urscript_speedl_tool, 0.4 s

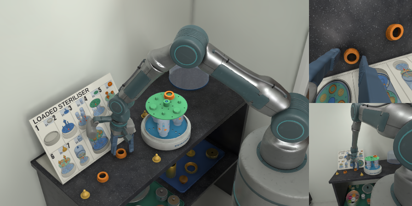R -170 1251 1163, -16 99 -5, -94 -17 -30, 54. Base. Camera 2101, -1 65 76, 100 1 0

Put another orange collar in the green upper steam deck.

speedl(in_tool([-0.001, -0.009, 0.021, -0.01, 0.00, 0.00]), a=5)
rq_move(148)
set_base([0.000, 0.000, 0.000])
